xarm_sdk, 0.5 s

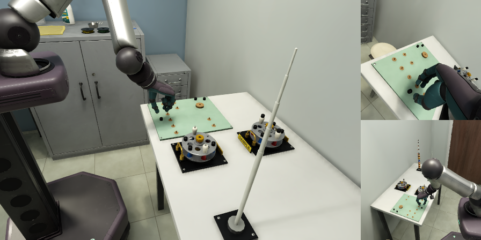R 437 -131 55, 0 0 -100, 100 10 0, 20, tips 15 29 124, 24 64 125, 6 65 125, -10 41 65, -22 40 58. Base. Camera 151 -760 486, 42 71 -57, 87 -48 4
arm.set_servo_cartesian([437.1, -131.0, 55.3, -180.0, 0.2, 95.5])
arm.set_gripper_position(180)
arm.move_thumb(15.4, 29.1, 124.1)
arm.move_index(24.0, 64.3, 125.4)
arm.move_middle(6.5, 64.8, 125.5)
arm.move_ring(-9.9, 40.9, 65.0)
arm.move_little(-21.9, 40.1, 58.4)
base.move(0.0, 0.0, 0.0)

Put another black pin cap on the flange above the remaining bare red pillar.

arm.set_servo_cartesian([436.9, -124.9, 39.8, -180.0, 0.1, 95.5])
arm.move_thumb(15.4, 29.5, 124.2)
arm.move_index(23.9, 64.3, 125.4)
arm.move_middle(6.4, 64.2, 124.8)
arm.move_ring(-9.9, 39.9, 66.0)
arm.move_little(-20.9, 39.1, 59.4)
base.move(0.1, 0.0, 0.0)
